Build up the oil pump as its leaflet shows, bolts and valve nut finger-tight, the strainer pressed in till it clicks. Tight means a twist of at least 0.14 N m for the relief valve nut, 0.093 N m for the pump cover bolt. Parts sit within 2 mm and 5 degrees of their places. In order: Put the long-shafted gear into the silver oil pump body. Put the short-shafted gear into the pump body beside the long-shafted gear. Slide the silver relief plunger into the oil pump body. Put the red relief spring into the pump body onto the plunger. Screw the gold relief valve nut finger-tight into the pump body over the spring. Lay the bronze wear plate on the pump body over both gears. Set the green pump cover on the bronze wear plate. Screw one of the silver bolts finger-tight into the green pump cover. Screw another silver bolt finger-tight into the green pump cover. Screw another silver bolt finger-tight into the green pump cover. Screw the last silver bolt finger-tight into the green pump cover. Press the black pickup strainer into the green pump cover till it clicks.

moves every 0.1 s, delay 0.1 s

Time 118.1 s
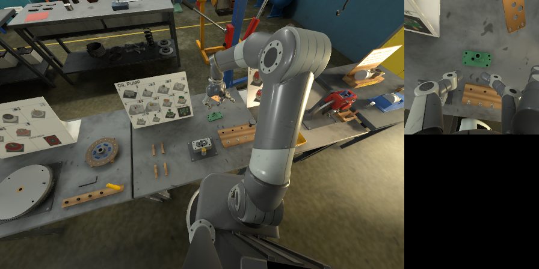C560 R519664404500600499589501545039t500468676i530624657m500530678r470625657e545546323 E508560

R511514550501488500500e506536534
R511515550501488500500e505540533
R512516549501489500500e501543531
R511518547501489500500e498546529
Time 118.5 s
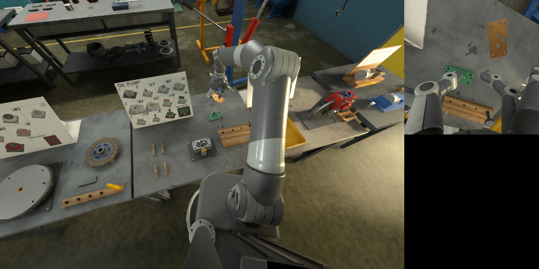C560 R524671426500600499579501561039t500468676i530624657m500530678r470625657e547564338 E508560

R509519544501489500500e495549527
R508519538502490500500e494547523
R507519533502492500500
R505518526501493500500
